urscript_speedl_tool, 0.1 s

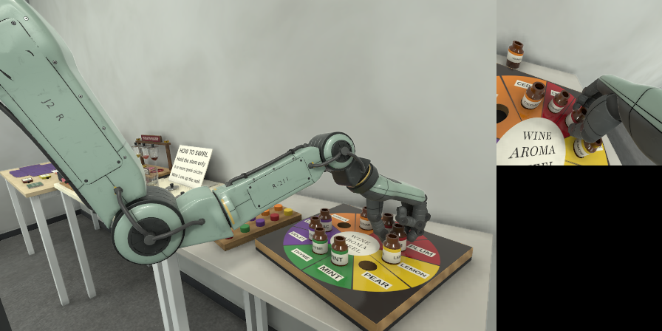R 303 319 545, 17 99 2, 98 -17 11, 30, tips 20 29 149, 31 77 150, 8 78 150, -13 52 68. Base. Camera 384, -2 24 97, 100 8 0

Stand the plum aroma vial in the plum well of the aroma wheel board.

speedl(in_tool([0.000, 0.000, 0.000, 0.00, 0.00, 0.00]), a=5)
rq_move(165)
set_thumb([0.000, -0.033, 0.000])
set_index([0.000, 0.053, 0.000])
set_middle([0.000, 0.053, 0.000])
set_ring([0.000, -0.011, 0.030])
set_base([0.000, 0.000, 0.00])
